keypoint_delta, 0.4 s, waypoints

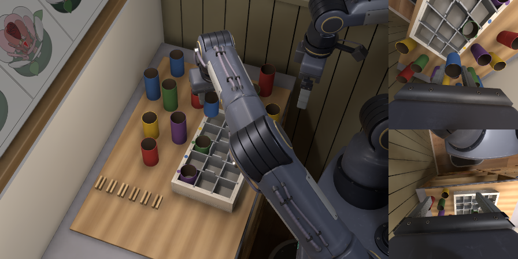R 256 922 776, -1 100 0, -35 0 -94, 110. L 31 1027 824, -3 99 16, -98 0 -20, 39. Base. Camera 1183, -1 82 58, 100 1 0

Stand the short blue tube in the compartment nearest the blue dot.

R500500500500500500500500500 L464504388505501499494501497 B500500500
